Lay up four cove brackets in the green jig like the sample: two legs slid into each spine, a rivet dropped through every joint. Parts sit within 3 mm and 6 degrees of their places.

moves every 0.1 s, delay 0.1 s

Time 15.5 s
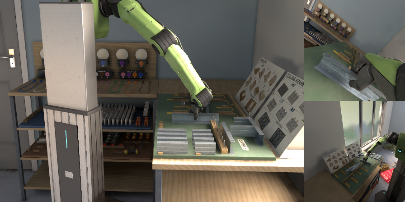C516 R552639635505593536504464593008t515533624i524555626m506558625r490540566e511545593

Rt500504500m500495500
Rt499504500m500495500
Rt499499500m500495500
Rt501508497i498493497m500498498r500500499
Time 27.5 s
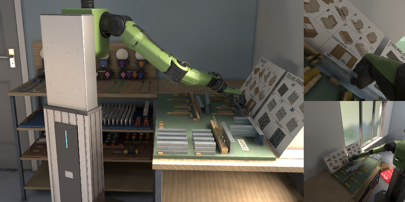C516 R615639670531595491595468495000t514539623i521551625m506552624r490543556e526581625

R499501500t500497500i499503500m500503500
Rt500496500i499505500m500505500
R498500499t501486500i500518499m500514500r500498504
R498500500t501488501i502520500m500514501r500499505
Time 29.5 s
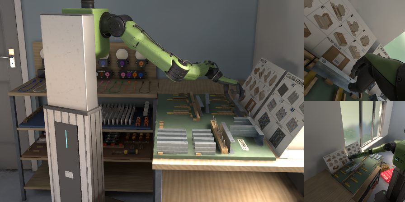C516 R608628671521594472595474482030t515524625i524570625m506569625r490541566e528580629

R477502518496509516500
R475503522497507517500
R474504525498505517500
R472503527498503517500
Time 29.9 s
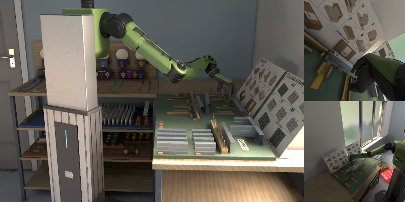C516 R597629679494594467596495471030t515524625i524570625m506569625r490541566e527585644

R471501529499501518500
R471499530499499517500
R476498525499499514500
R483499518500499510500
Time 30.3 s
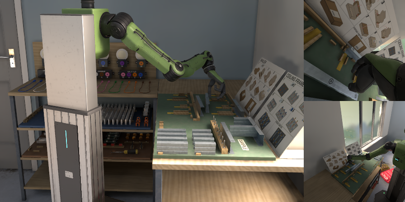C516 R584629692471589465594519470030t515524625i524570625m506569625r490541566e526587659

R492499509500500505500
hold
hold
B500500501
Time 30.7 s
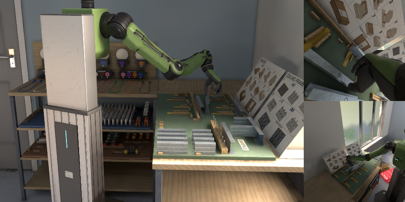C516 R581629695465587465592525470030t515524625i524570625m506569625r490541566e525587664

B500500508
B500500517
B500500520
R499500501 B500500512
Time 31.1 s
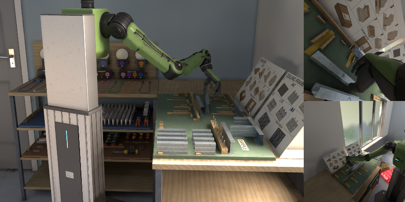C516 R580629700466587464593525473030t515524625i524570625m506569625r490541566e525587667

hold
hold
hold
hold
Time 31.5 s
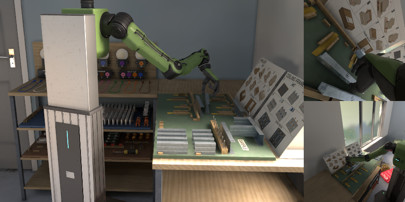C516 R579629702467587464593525475030t515524625i524570625m506569625r490541566e525587669

hold
hold
hold
hold
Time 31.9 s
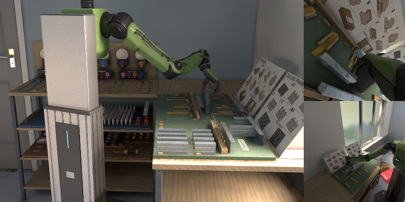C516 R579629702467587464593525474030t515524625i524570625m506569625r490541566e525587669

hold
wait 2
R500509500
R500517500501499500500
R500518500
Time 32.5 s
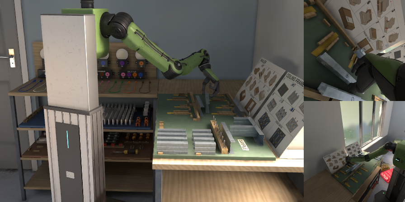C516 R579630702467587464593525474030t515524625i524570625m506569625r490541566e524587669

R500515500501500499500
R499511500
R499508500
R500505501
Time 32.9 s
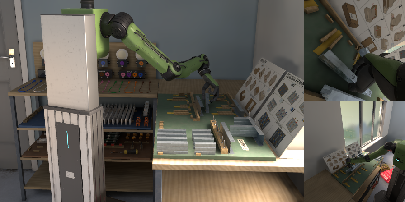C516 R579637702467588465594525475030t515524625i524570625m506569625r490541566e523589669

R500502501500500500500
hold
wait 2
Rt500505500i500496500m500496500
R499500501m500495500
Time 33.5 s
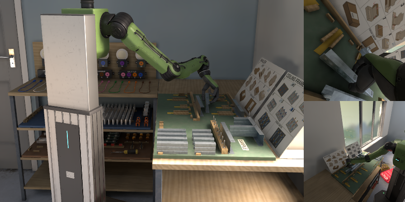C516 R579638702467588465594525475030t515524625i524570625m506569625r490541566e523589669

R498501501t500505500i500495500m500495500
R497501500t500505500i500495500m500495500
R498501500t500504500i500495500m500495500
R498501500t500505500i500495500m500495500
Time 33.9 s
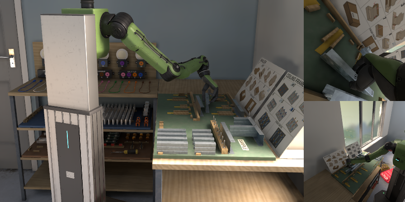C516 R578638703467588465594525475020t515529625i524565625m506564626r490541566e522590669

R498501500t500505500i500495500m500495500
R498501501t500505500i500495500m500495500
Rt500505500i500495500m500494500
Rt500505500i500495500m500494500
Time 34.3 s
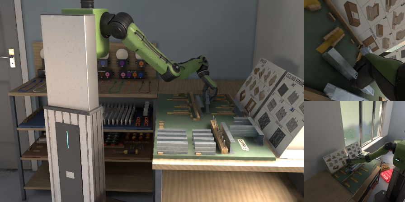C516 R577639703467588465594525475007t515536625i524558625m506557626r490541566e522590669

Rt500506500i500495500
Rt500502499i500499500m500499499
Rt501511496i499496498m500495497r500500499
Rt502520491i497492496m499490494r500500497
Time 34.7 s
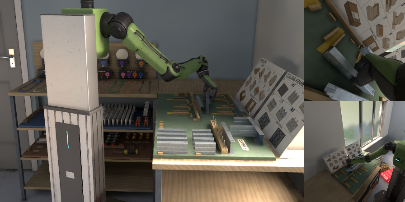C516 R577639703467588465594525475000t515539625i524554626m506553626r490541566e522590669

Rt503525488i497489495m499488493
Rt503524489m499488493r500500497
Rr500500497
Rm500488494
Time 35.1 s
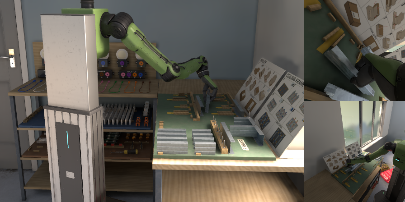C516 R577639703467588465594525475000t515541624i523553625m505552625r490541563e522590669

Rr500500497
hold
R500499500r500501497
R499494500
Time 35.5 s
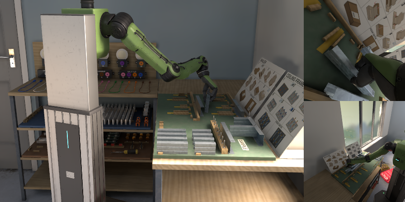C516 R577639703467588465594525475000t514541624i523553625m504552625r490541559e522590669

R499488500
R500484500499500499500r500501499
R500483500
R499489500
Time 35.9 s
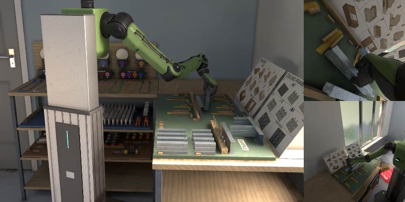C516 R577635703468588465594524475000t514541624i523553625m504552625r490542557e523589668

hold
R500499500
hold
hold
hold
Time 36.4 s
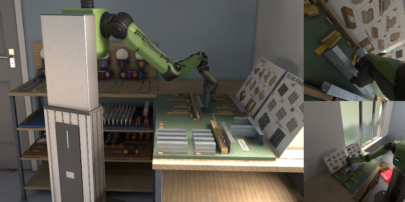C516 R577632703468588464594524475000t514541624i523553625m504552625r490543556e523589668

hold
R499493500
R499486501500499499500
R499479501500496498500
R499477500500493497500
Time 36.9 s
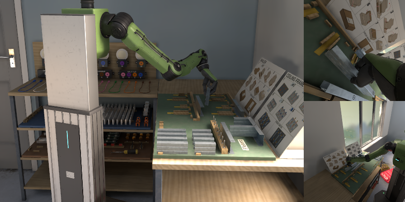C516 R577628703469588464594523476000t514541624i523553625m504552625r490543556e524588668

R497482503500488496500
R494490506501483496500
R492495508501482495500
R491497509502482495500t502524489r500501499
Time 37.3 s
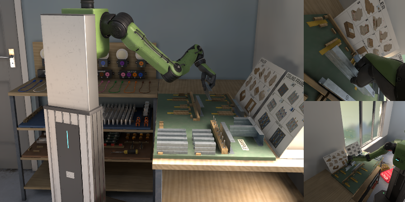C516 R576622705483590460598517496000t514541624i523553625m504552625r490543556e524589664

R491497509502482495500
R490496508502482494500
R490495507502482493500
R490495506502482493500
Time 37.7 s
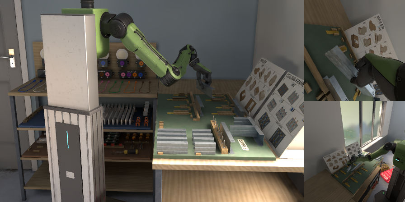C516 R573620708502592460597508524000t514541624i523553625m504552625r490543556e521593657

R491495505501482492500
R492494504502483492500
R493493503502484491500
R494493501502484491500
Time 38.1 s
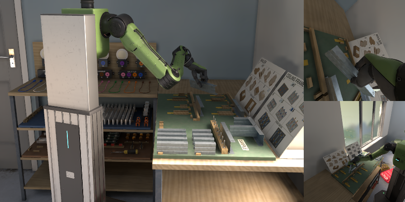C516 R570617710523591465588496548000t514541624i523553625m504552625r490543556e519594647

R496493500502484490500
R498493500503484490500
R499494501503483490500
R501494501503483491500
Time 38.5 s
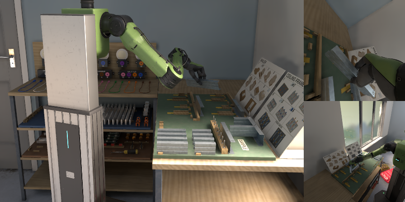C516 R570614710544587477571482568000t514541624i523553625m504552625r490543556e521590634

R503495502504483492500
R504496503503483494500
R503497504502483495500
R503498505501482497500
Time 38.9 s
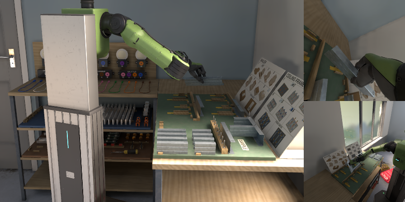C516 R572612712557582493549472582000t514541624i523553625m504552625r490543556e527577622

R503499506501482499500
R503500506500482500500
R502500507498482501500
R501500507497482502500
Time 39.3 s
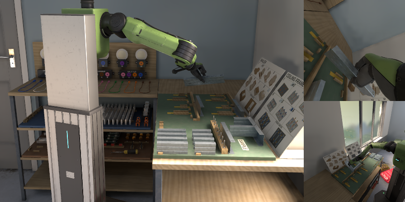C516 R573612715558581509525471593000t514541624i523553625m504552625r490543556e534558618

R500500508496482503500
R499499508495482503500
R499497508494482503500
R498496508494482503500
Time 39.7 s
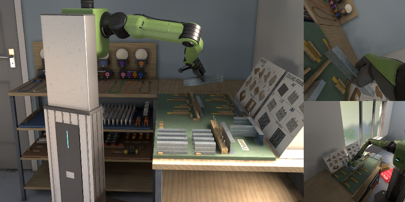C516 R573612719551584519500478598000t514541624i523553625m504552625r490543556e541540623

R498495508493482502500t501523489i498489495
R497494507493482501500
R497493507493482501500
R497491507493482501500
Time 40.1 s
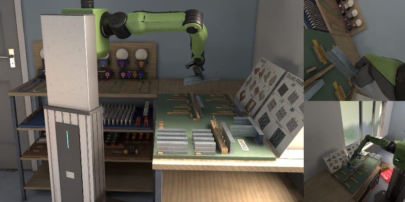C516 R572610722543587523474488596000t514541624i524552624m504552625r490543556e544526632

R497490507493482500500
R496488507493482499500
R496487506494482499500
R496486506494482499500
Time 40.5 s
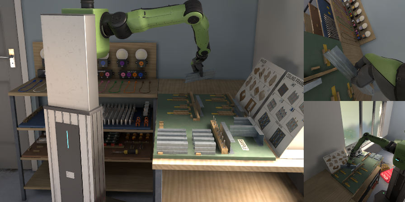C516 R570606725537589524452496587000t514541624i524552624m504552625r490543556e545516642

R495485506495482498500
R495484506495481498500
R495482505496481498500
R495481505497481498500
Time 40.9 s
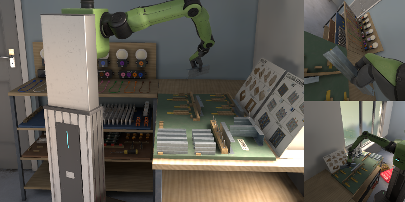C516 R568599728532591527427505568000t514541624i524552624m504552625r490543556e544508651

R495481505497481497500
R495482505497483497500
R497488503498489499500
hold
